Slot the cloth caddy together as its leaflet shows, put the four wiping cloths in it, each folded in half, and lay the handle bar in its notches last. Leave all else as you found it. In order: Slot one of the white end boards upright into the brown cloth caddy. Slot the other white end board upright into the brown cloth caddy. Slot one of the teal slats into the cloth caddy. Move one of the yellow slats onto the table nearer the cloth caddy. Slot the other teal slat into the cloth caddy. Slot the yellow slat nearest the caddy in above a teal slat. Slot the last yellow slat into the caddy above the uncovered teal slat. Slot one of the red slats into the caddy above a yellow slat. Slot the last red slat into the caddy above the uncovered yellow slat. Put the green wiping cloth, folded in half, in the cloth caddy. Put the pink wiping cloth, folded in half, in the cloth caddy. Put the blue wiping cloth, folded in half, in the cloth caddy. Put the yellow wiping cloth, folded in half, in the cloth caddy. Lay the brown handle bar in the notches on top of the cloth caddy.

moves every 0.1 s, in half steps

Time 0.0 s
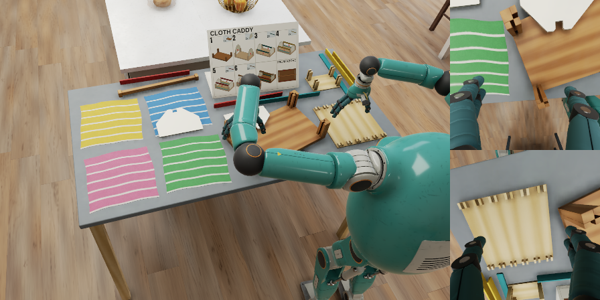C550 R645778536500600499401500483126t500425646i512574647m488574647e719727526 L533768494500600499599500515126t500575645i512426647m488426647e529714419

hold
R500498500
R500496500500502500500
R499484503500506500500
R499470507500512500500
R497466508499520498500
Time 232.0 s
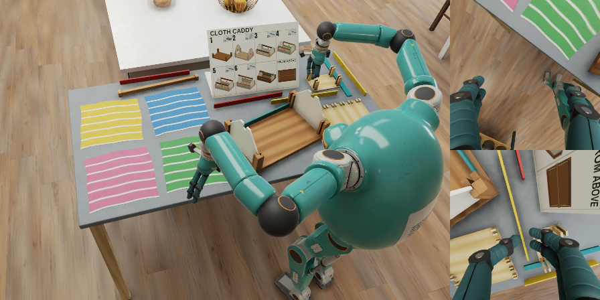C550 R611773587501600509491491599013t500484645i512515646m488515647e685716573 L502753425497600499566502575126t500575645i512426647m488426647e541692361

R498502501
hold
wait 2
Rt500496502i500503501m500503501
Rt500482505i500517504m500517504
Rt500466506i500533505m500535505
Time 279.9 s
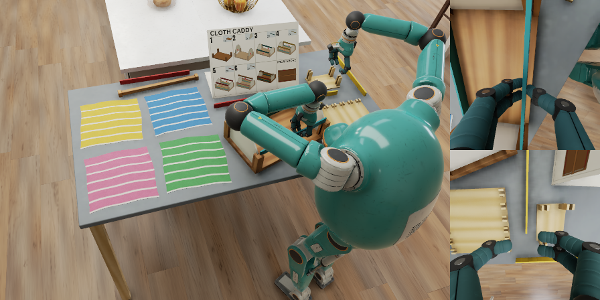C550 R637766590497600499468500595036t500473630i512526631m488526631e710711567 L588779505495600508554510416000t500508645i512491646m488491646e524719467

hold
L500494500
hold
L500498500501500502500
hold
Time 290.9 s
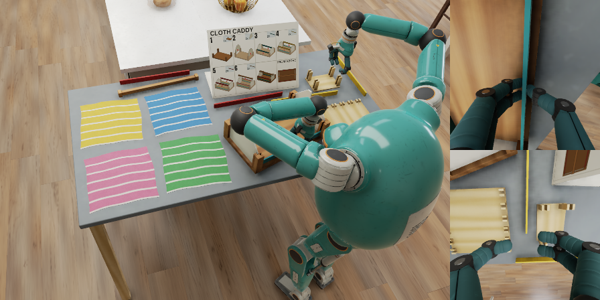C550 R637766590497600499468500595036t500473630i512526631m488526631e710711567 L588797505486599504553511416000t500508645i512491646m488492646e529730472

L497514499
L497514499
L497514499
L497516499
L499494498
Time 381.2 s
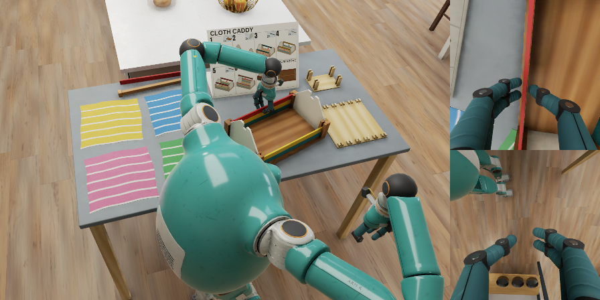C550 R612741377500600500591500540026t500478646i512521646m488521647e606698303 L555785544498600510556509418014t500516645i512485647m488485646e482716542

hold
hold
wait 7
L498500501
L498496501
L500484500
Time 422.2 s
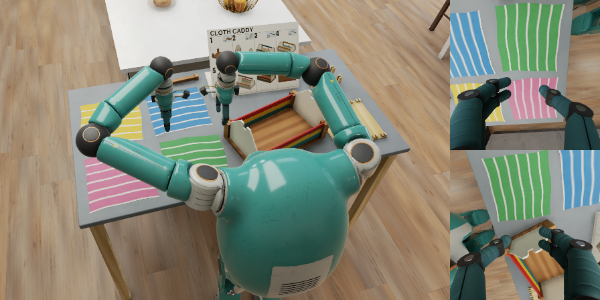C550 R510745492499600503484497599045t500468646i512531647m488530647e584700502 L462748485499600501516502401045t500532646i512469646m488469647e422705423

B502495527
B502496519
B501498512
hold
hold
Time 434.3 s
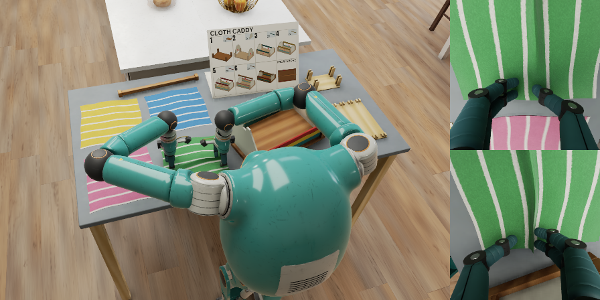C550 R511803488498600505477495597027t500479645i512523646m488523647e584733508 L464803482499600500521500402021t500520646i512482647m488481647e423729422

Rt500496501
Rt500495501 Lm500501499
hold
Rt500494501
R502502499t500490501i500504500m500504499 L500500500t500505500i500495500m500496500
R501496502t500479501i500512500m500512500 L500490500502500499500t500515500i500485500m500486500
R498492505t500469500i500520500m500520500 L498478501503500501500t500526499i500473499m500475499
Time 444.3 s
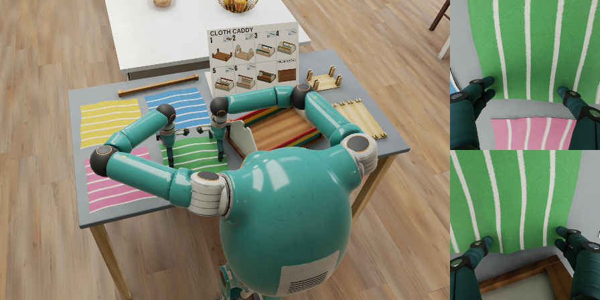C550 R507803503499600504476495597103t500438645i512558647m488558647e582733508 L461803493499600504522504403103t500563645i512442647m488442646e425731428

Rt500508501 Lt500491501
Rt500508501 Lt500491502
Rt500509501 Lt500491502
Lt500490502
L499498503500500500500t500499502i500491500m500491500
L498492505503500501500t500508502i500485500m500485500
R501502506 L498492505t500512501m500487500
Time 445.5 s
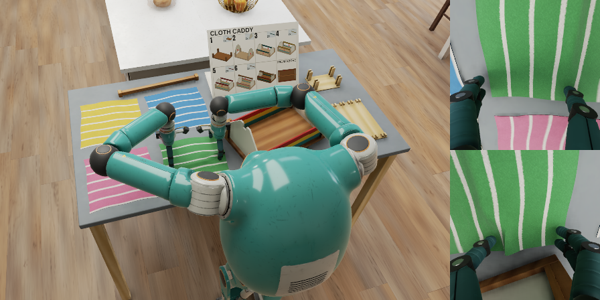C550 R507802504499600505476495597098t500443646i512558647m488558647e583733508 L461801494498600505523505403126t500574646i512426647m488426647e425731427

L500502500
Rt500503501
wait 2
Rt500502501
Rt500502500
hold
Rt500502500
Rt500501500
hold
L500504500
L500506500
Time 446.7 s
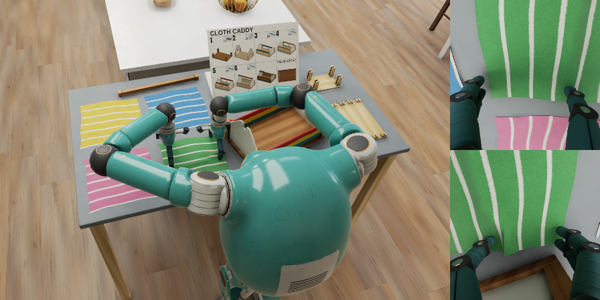C550 R507802504499600505476495597099t500442646i512558647m488558647e583733508 L461802494498600505523505403126t500575646i512426647m488426647e425731427

Rt500501500 L500506500
L500506500
L500506500
R500504500 L500508500
Rt500501500 L500506500
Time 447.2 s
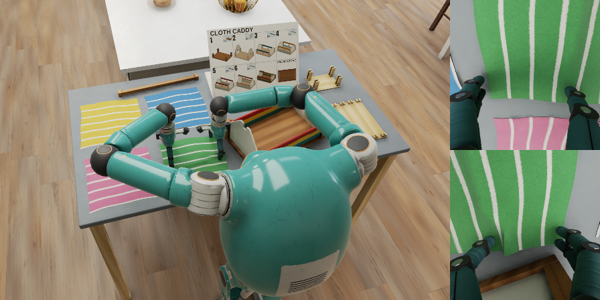C550 R507802504499600505476495597099t500442645i512558647m488558647e583733508 L461802494498600504523505403126t500575645i512426647m488426647e425731428

Rt500500501
Rt500500501
hold
Rt500499500
hold
L498504501
L499504503
Rt500499499 L498504505
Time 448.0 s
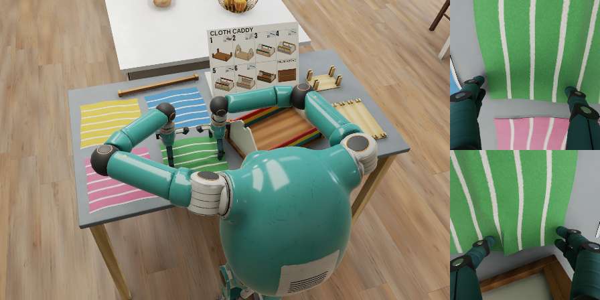C550 R507802504499600505476495597099t500441646i512558647m488558647e582733508 L461803495498600504523504403126t500576645i512426647m488426647e425732428

L499504507
L497504508t500497501
L497502508
L498502510t500494503
L498504510
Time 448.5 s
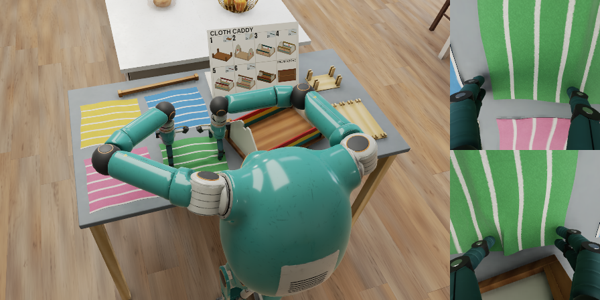C550 R507803504499600505476495597099t500441645i512558647m488558647e582733508 L460803496498600504523504403126t500579644i512426647m488426647e426732429

L498504510t500493503
Lt500491504
Rt500499501 L499504507t500490504
Lt500489504
Rt500498501
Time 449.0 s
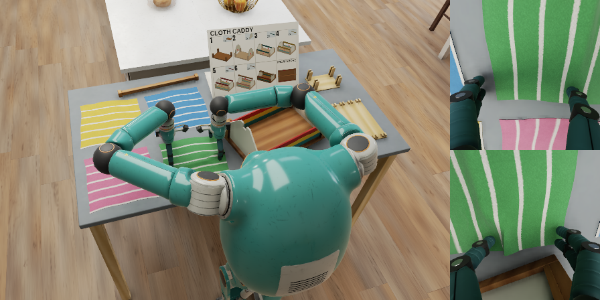C550 R507802504499600505476495597099t500441646i512558647m488558647e582733508 L460803498498600503522504403126t500577645i512426647m488426647e426732430

Rt500498500 Lt500490504
hold
R499490503504500500500 L498498501500500500500t500490504
L497494499503500501500t500490503
L496494495
Rt500501500 L493498490504500500500
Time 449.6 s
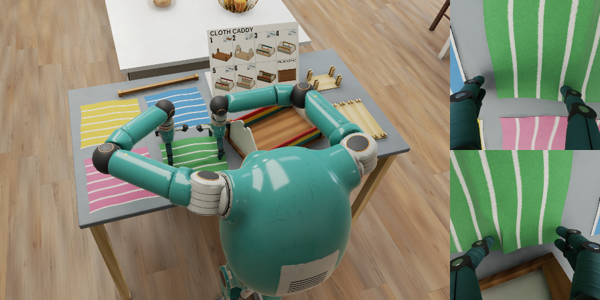C550 R507801505499600507476493597101t500440646i512558647m488558647e583732508 L460802497498600504522504403125t500568648i512426647m488426647e426731430

L494502487t500501500
R500500500 L496504491t500503499
L498504494t500505499
Lt500506498
L499504498t500507498
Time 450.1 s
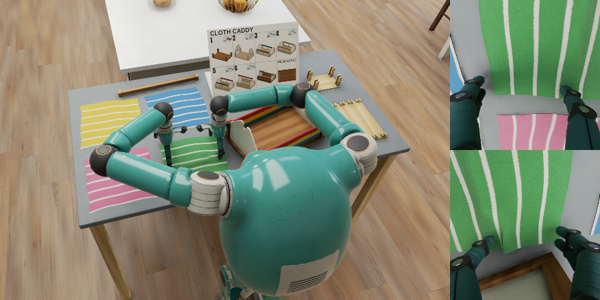C550 R507801505498600507476493597100t500441646i512558647m488558647e583732508 L459802495498600505523505403125t500569648i512426647m488426647e425731427

Lt500506498
Lt500505498
L500504500t500504498
hold
L500506500t500503499
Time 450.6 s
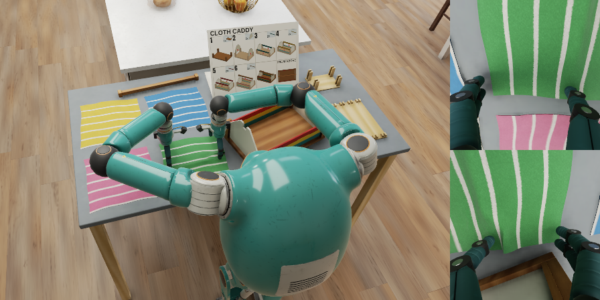C550 R507801505498600507476493597100t500441646i512558647m488558647e583732508 L459802495498600505522505403126t500575645i512426647m488426647e425731427

hold
hold
L502506499
Lt500501500
L501506497
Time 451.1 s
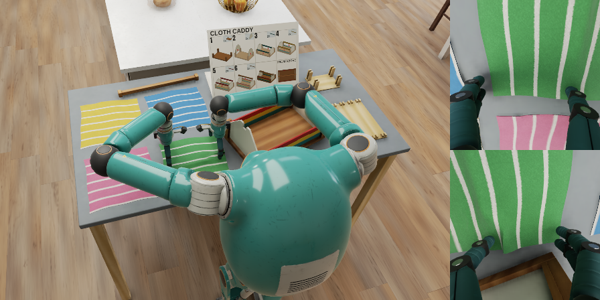C550 R507801505498600507476493597100t500441646i512558647m488558647e583732508 L459802495498600504522505403126t500577645i512426647m488426647e425731428

Lt500500499
hold
hold
Lt500500501
hold
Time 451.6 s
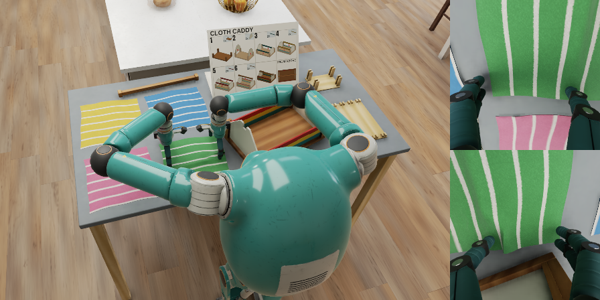C550 R507801505498600507476493597100t500441646i512558647m488558647e583732508 L459803495499600504522504403126t500576645i512426647m488426647e425732428

L500506500t500499501
L499506503
L500506504
L499506507
L499504507t500497501
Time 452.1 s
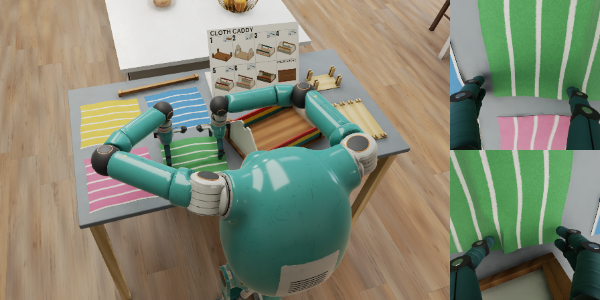C550 R507801505498600507476493597100t500441646i512558647m488558647e583732508 L458803496499600504522504403126t500579644i512426647m488426647e425732429

L499504507
L498504510t500494503
L498504512t500492503
L498504510t500491504
L498504510t500490504
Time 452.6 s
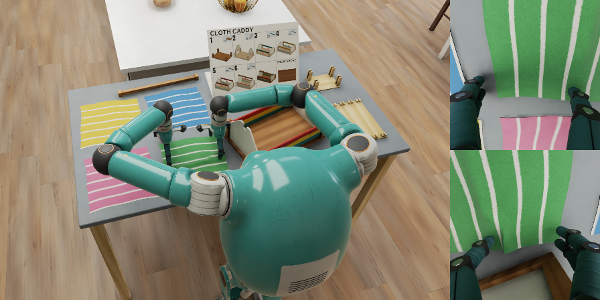C550 R507801505498600507476493597100t500441646i512558647m488558647e583732508 L458803498499600504522504403126t500580643i512426647m488426647e426732430

L498504510t500489505
Lt500488505
Lt500488505
hold
Lt500488505
R499484503503500501500 L500498500500500500500
L499494498503500501500t500487505
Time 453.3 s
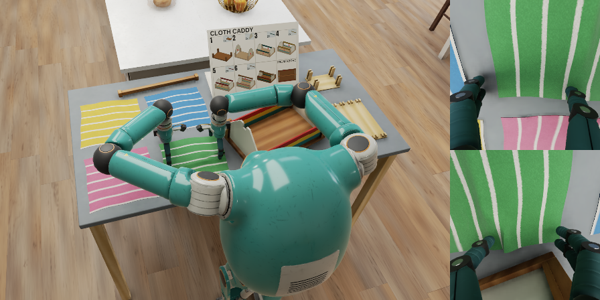C550 R507801505498600507476493597100t500441646i512558647m488558647e583732508 L458803498499600503522503403126t500577645i512426647m488426647e426732431

R499494503 L503494492t500490503
L506498478t500494501
L509500470t500498500
L511500469t500502499
L509502475t500506498
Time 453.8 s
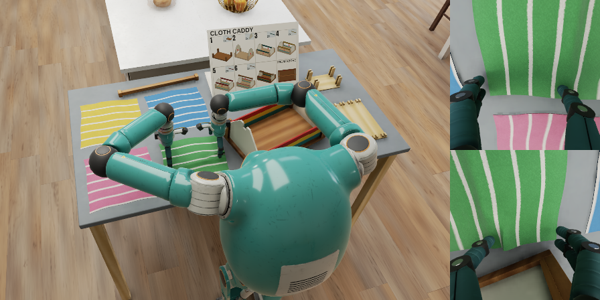C550 R507799505498600508476492597100t500441646i512558647m488558647e583731508 L460802493498600504522504403122t500565649i512426647m488426647e424731426

L503506488t500507498
L500506496502500499500t500507498
Lt500507498
Lt500507497
Lt500506497
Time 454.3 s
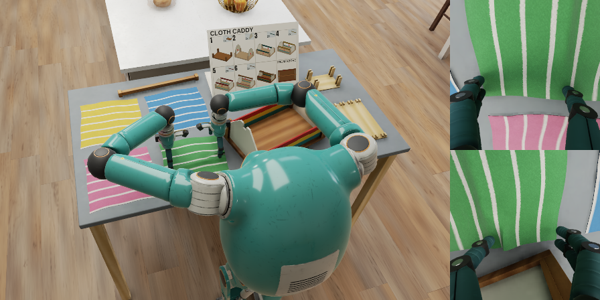C550 R507799505498600508476492597100t500441646i512558647m488558647e583731508 L461802491499600505522505403126t500573646i512426647m488426647e424731425

Lt500505498
hold
Lt500502499
L500504500
L500506500t500500499
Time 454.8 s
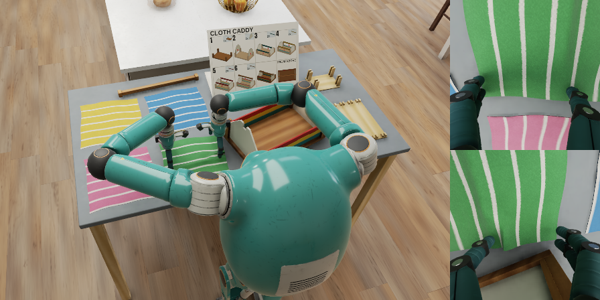C550 R507799505498600508476492597100t500441646i512558647m488558647e583731508 L461803491499600505522505403126t500578644i512426647m488426647e424731424

L500510500t500499501
L500510500
Lt500497502
hold
L499510498t500496502
hold
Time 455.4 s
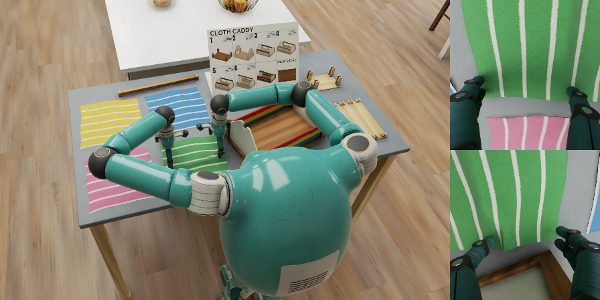C550 R507799505498600508476492597100t500441646i512558647m488558647e583731508 L461803491499600503522503403126t500578644i512426647m488426647e424732425

Lt500496502
Lt500495502
hold
L500508500t500495502
Lt500494503
L499508503
L498508505
L498508505t500493503
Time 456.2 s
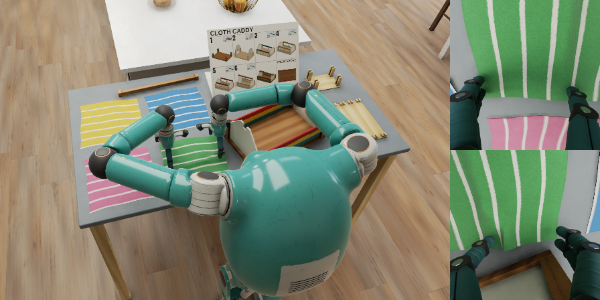C550 R507799505498600508476492597100t500441646i512558647m488558647e583731508 L461803491499600503522503402126t500578644i512426647m488426647e424732426

L499508507t500492503
L498508510t500491504
L496508511t500490504
L496506511505498502500t500488505
L497506512t500486505
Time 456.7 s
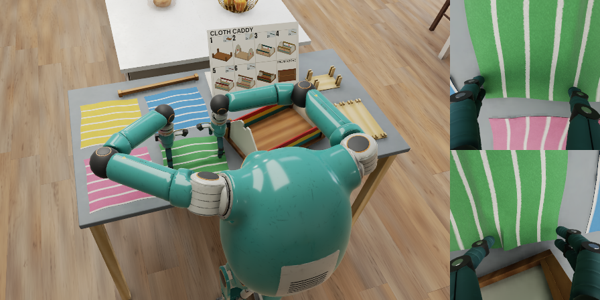C550 R507799505498600508476492597100t500441646i512558647m488558647e583731508 L460803492499600503523503403126t500581643i512426647m488426647e425732427

L497506512t500485506
L497508512t500484506
L497508512t500484506
L497506512t500483506
L497506512t500482507
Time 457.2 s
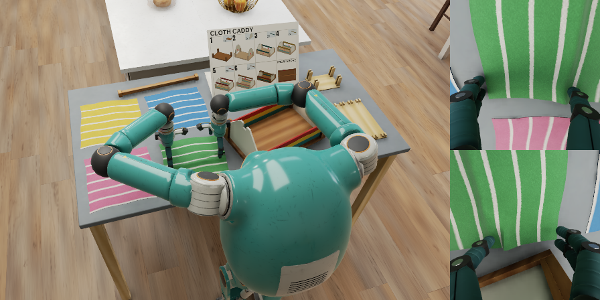C550 R507799505498600508476492597100t500441646i512558647m488558647e583731508 L460803494499600502523502403126t500579644i512426647m488426647e425732428

Lt500482506
Lt500482506
Lt500481506
hold
Lt500482506
R499490503 L498508510t500482506
R498492505 L497508512
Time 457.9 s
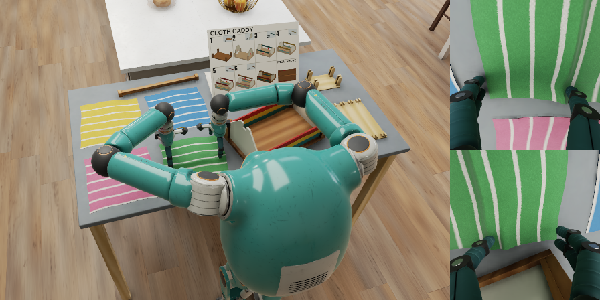C550 R507798505498600508476492597100t500441646i512558647m488558647e583731508 L460803494499600502523502403126t500577645i512426647m488426647e425733428

R498502505 L495506513
R499510503 L495508513t500482506
R499510503498500501500 L496508515
R499510503 L496506515
R499510503 L496506515t500482506
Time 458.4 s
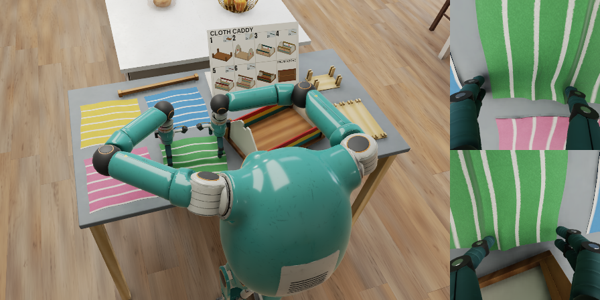C550 R507799505498600507476492597100t500441646i512558647m488558647e583732508 L459803496499600502523502403126t500576645i512426647m488426647e426733430

R499510503
R499510503 L497508512
R498510505 L496508515
R497510508 L496506515t500483505
R498510510 L496506515
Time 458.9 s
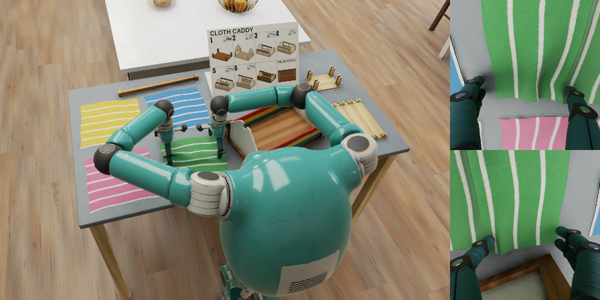C550 R507802506498600507476492597100t500440646i512558647m488558647e583733508 L459803498499600502523502403126t500575646i512426647m488426647e426733431

R498510510 L495508513t500484505
R498510510 L497508512
R498510510t500504501 L497508512t500486504
R498508512502500499500t500505501 L496508515
R498508510t500507501 Lt500486504
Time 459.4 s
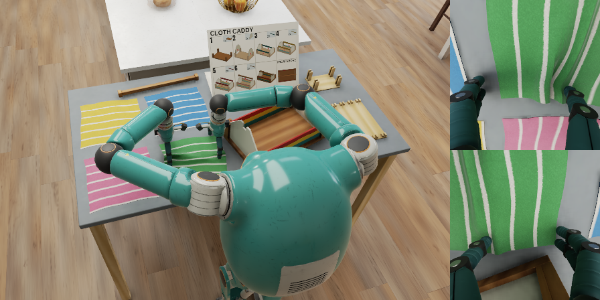C550 R506803508498600506475494597105t500436645i512558647m488558647e582734508 L459803499499600502523502403126t500574646i512426647m488426647e427733432

Rt500509501 L496508511
Rt500510502 Lt500486505
Rt500511502
Rt500512502 Lt500486505
Rt500513502 L498508505t500486504
Rt500514502 L498508501
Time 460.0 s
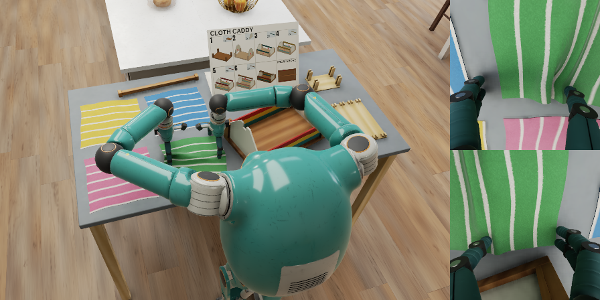C550 R506803508498600505475495597104t500437645i512558647m488558647e582734508 L459803499499600502522503403126t500574646i512426647m488426647e427733432

Rt500514502 L499508498t500487504
R500508509t500515502 L499508498
L500508496
Rt500515502 L499510494t500491503
L499510494t500494502
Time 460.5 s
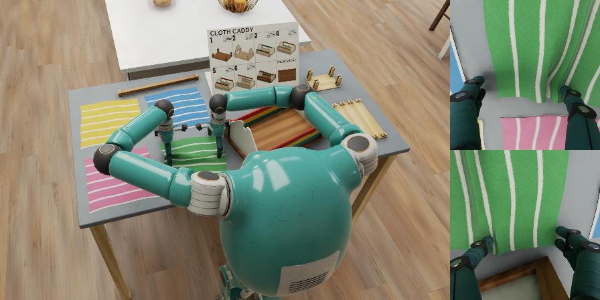C550 R506803508498600505475495597102t500439645i512558647m488558647e582734507 L459802498499600503522503403125t500568648i512426647m488426647e426733430

R500506509t500515502 L501510493t500496502
L500510491t500499501
R500508511 L500512489t500502500
R500508509 L502512488t500505498
R501506506 L501512487t500508497
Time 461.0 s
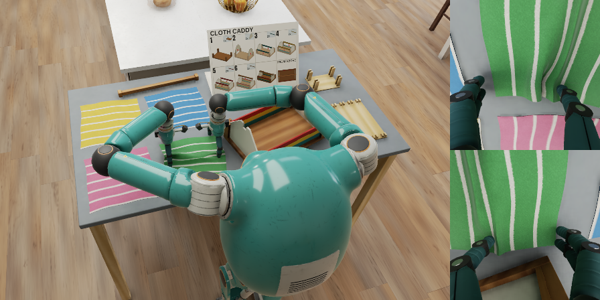C550 R506803508498600505475495597100t500441646i512558647m488558647e582734507 L460802496498600504523504403119t500563650i512426647m488426647e425732429

R502506504 L503512486t500511496
R503506501t500513501 L502512484t500514495
R502508499t500512501 L502510484t500514495
R502508499 L500510485t500513495
R502506499t500509501 L502508488
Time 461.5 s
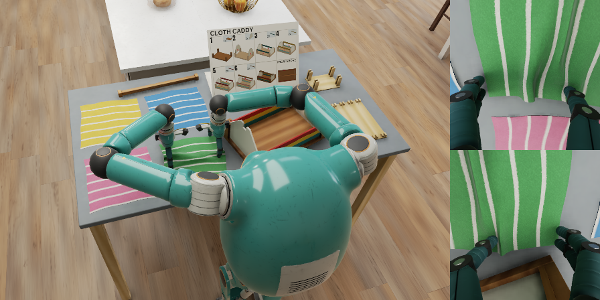C550 R506802506498600505475495597095t500446646i512558647m488558647e582734508 L460802493498600504523504403126t500574646i512426647m488426647e424732426

R502508499t500506501 L502508488
R502508499t500504501 L502508488t500503499
R503508497t500503500 L502510488
Rt500501500 L500510489t500501500
Rt500499500 L500510491
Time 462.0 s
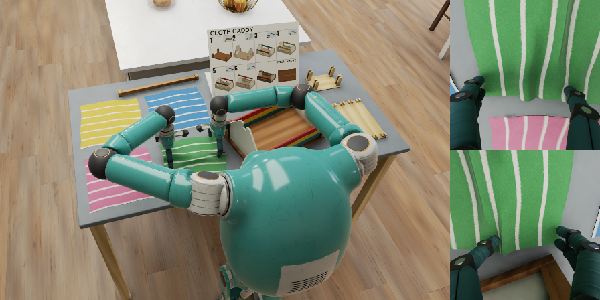C550 R507802505498600506476494597092t500449646i512558647m488558647e583734508 L461803491498600504523505403126t500574646i512426647m488426647e424732425

Rt500497500
Rt500495500
Rt500494500
R501498497500500500500t500493500
R502496495502500499500t500492500
R502494488504500500500t500495499
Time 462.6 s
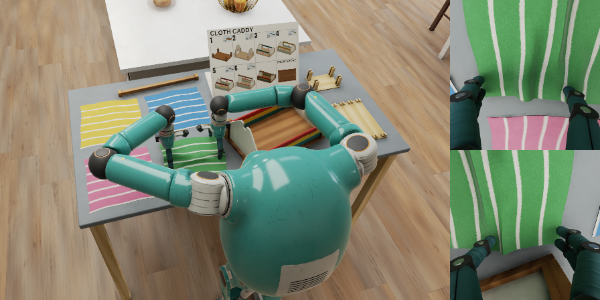C550 R507802505498600506476493597100t500441646i512558647m488558647e583734508 L461803491499600504523504403126t500573646i512426647m488426647e424732425

R505496481t500498499
R507498475
R506500478t500501500
R504502483
R501506493497500499500
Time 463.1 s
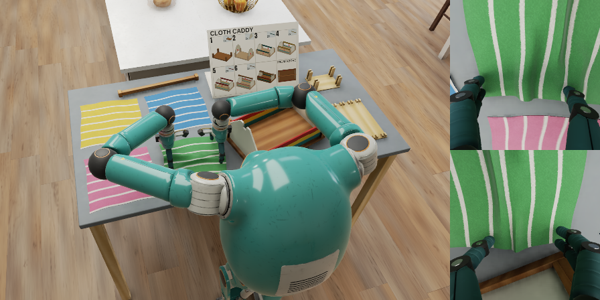C550 R508801500498600507476492597100t500441645i512558647m488558647e584733508 L461803491499600504522504403126t500573646i512426647m488426647e424732425

R499506498
Lt500504499
hold
hold
R500502500 L498498496505500502500
R500506500 Lt500505498
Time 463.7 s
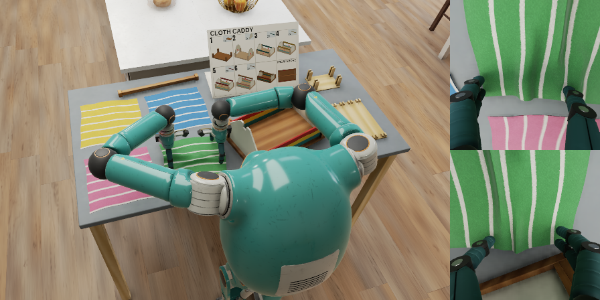C550 R508802500498600506476494597100t500441645i512558647m488558647e583734508 L461802491498600504522505403126t500574646i512426647m488426647e424732425

R500508500 L497506499t500504498
R500508500 L500508500
R500508500
R500508500 L500508500
R500508500 Lt500500499
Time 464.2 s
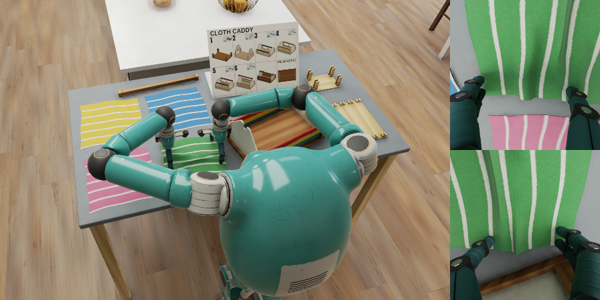C550 R508803500498600505476494597100t500441645i512558647m488558647e583734508 L460802491498600506522506403126t500578644i512426647m488426647e424732425

L501508497t500499500
hold
Lt500498501
L500508500
Lt500498502
Lt500497502
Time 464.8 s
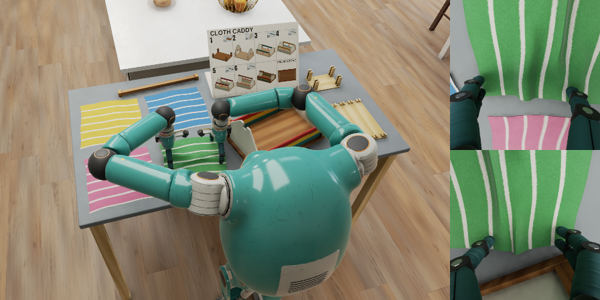C550 R508803500498600505476495597100t500441645i512558647m488558647e583735508 L460803491498600505522505403126t500577645i512426647m488426647e424732425

R501508497 L501506497
R501508493 L500508496t500497502
R502508490 L501508493t500497502
R502508490t500498501 L502508490
R502508488 L502510490
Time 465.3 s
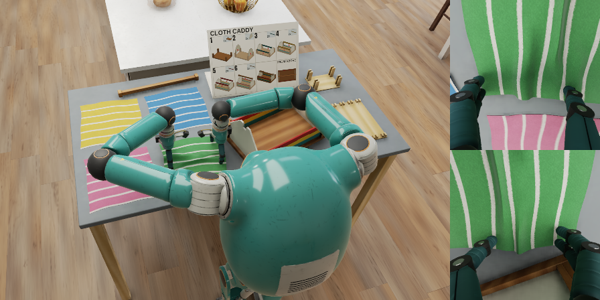C550 R509802499498600505476495597095t500445646i512558647m488558647e584735508 L461802490498600505522505403126t500573647i512426647m488426647e424732424

R503508488t500495500 L502510490t500499500
R503510486t500492500 L502510488t500501499
R503508486t500490499 L502508488
R504508483t500488499 L502508488t500504498
R504508485t500488498 L503510488
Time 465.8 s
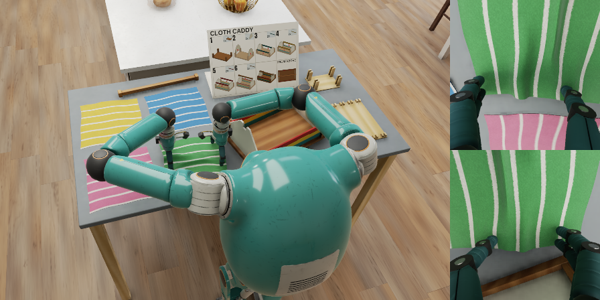C550 R509802496498600505476495597096t500445646i512558647m488558647e584735508 L461802489498600505522505403126t500570647i512426647m488426647e423731423

R503508486t500488498 L503508486t500507497
R503506486 L503508486t500508497
R504506485t500490498 L502508488t500509497
R505506487 L500506491t500507497
R504506489 L500506491
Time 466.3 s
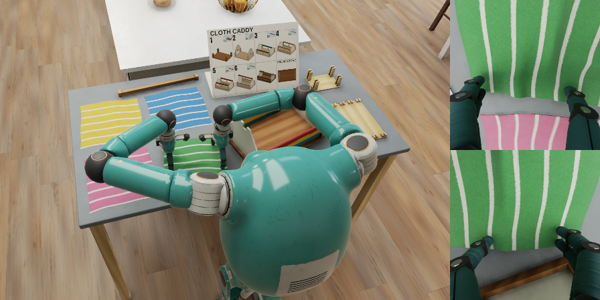C550 R510802494498600506476494597103t500438645i512558647m488558647e584735508 L462802487498600505523506403126t500575646i512426647m488426647e423731421

R501506493t500495499
Rt500496499
hold
Rt500497500 Lt500502499
Rt500498500
Lt500501500
R500504496t500499500
R501502497500500500500 L500500500500502500500t500500501
R502496499497502499500t500499500 L501494502499504498500
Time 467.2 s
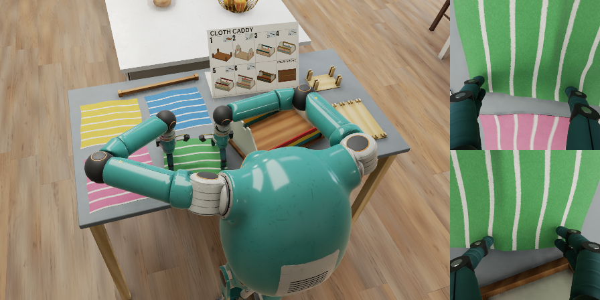C550 R510802493498600506476494597102t500439645i512558647m488558647e584735508 L462802486498600506522506403126t500576645i512426647m488426647e422731421

R504494500495506498500t500499500 L502492504497506499500t500499500
R505494502493510499500t500501500 L502494506493510499500t500499500
R505498502493510499500t500503501 L504500505492512497500t500499500
R503502501495508498500 L503502503495508498500
Rt500502500
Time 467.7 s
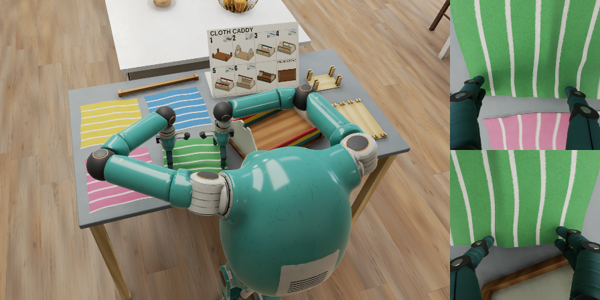C550 R511801494500600500482500598101t500440646i512558647m488558647e585735508 L462801487500600501515501401126t500576645i512426647m488426647e423731424

hold
R502502499
hold
hold
Lt500503498i500500499m500501500
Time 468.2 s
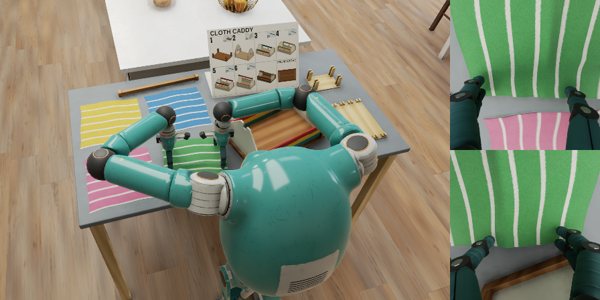C550 R511801493500600500483500599100t500441645i512558647m488558647e585735508 L462801487500600501514501401126t500576645i512426647m488426647e423731424

R500500500 Li500513504m500514505
Li500518505m500517505
Lt500500499i500518504m500518504
Li500518503m500518503
Lt500498500i500518502m500518502
